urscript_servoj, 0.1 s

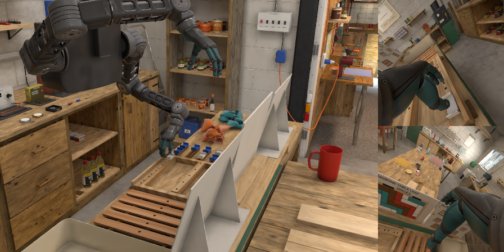R joints 121 17 -100 84 -95 77 -111, 592 9 590, 0 0 -100, 100 0 0, 96, tips 15 -12 123, 21 106 124, 4 106 125, -13 107 122. L joints -41 23 12 119 69 -74 -88, 225 264 85, 4 -10 -99, -19 98 -10, 50, tips 15 -14 124, 24 -78 125, 6 -79 125, -10 -40 64. Torso joints 604. Base. Camera 1283 -1053 866, -54 76 -35, 81 58 2
servoj([2.1098, 0.2935, -1.7521, 1.4710, -1.6535, 1.3503, -1.9458]) # right
rq_move(0) # right
set_thumb([0.015, -0.012, 0.123]) # right
set_index([0.021, 0.106, 0.124]) # right
set_middle([0.004, 0.106, 0.125]) # right
set_ring([-0.013, 0.107, 0.122]) # right
servoj([-0.7087, 0.3996, 0.2164, 2.0790, 1.2084, -1.2969, -1.5389]) # left
rq_move(123) # left
set_thumb([0.015, -0.014, 0.124]) # left
set_index([0.024, -0.078, 0.125]) # left
set_middle([0.006, -0.079, 0.125]) # left
set_ring([-0.010, -0.040, 0.064]) # left
set_torso([0.604])
set_base([0.000, 0.000, 0.0000])

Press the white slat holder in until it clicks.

servoj([-0.6949, 0.3947, 0.1974, 2.0390, 1.2032, -1.2788, -1.5641]) # left
rq_move(124) # left
set_thumb([0.015, -0.015, 0.124]) # left
set_middle([0.006, -0.078, 0.125]) # left
set_ring([-0.010, -0.041, 0.066]) # left
set_base([0.000, 0.000, 0.0001])
